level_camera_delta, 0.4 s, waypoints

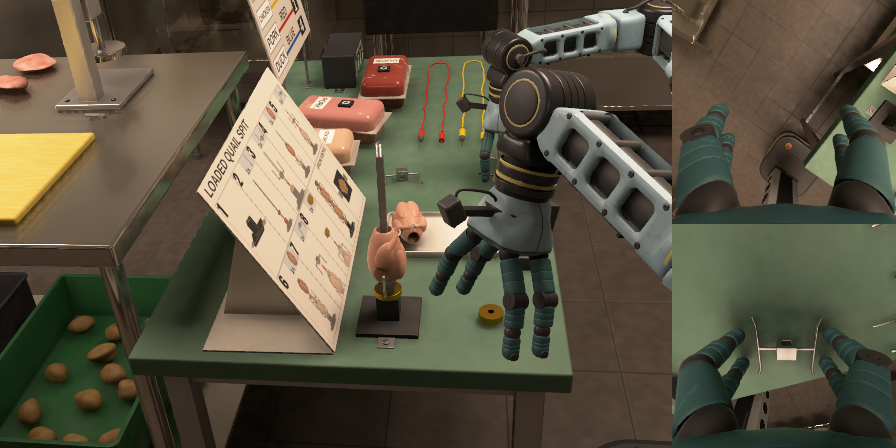R 254 708 1299, 0 100 0, 46 1 89, 82, tips 19 -49 131, 19 49 131, -19 49 131, -19 -49 132. L 111 517 632, -28 94 -20, -43 7 90, 112, tips 19 66 131, 19 -66 131, -19 -66 131, -19 66 131. Base. Camera 729, -5 53 85, 100 9 0

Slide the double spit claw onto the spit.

R501503501500501500501t500500500i500500500m500500500r500500500 L500500500 B500500500
